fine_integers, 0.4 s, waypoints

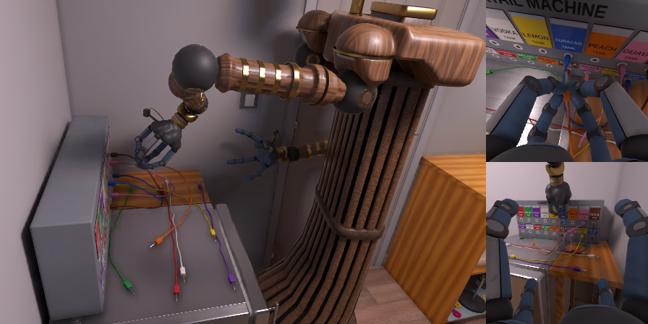R 318 -181 155, 88 45 17, 44 -59 -68, 195, tips 0 -110 179, 109 0 179, 0 109 179, -109 0 179. L 703 60 222, 64 28 -72, 74 -46 49, 14, tips 0 16 175, 14 0 174, 3 -18 176, -18 3 176. Base. Camera 485 1170 810, -11 -88 -45, -99 7 10
31824,-18129,15493,-15812,2279,-15469,19540,0,-10963,17891,10941,2,17898,0,10945,17896,-10942,2,17897,70332,5987,22161,23158,15533,11178,1392,0,1556,17534,1411,-43,17401,345,-1796,17612,-1764,330,17626,0,0,0

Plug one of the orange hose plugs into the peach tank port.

31820,-18148,15488,-15721,2249,-15529,19540,0,-10955,17894,10935,2,17900,0,10935,17900,-10935,2,17900,75344,1645,17452,24092,13155,10440,0,0,1554,17555,1425,-44,17402,29,-1268,17347,-1232,10,17357,29,8,1
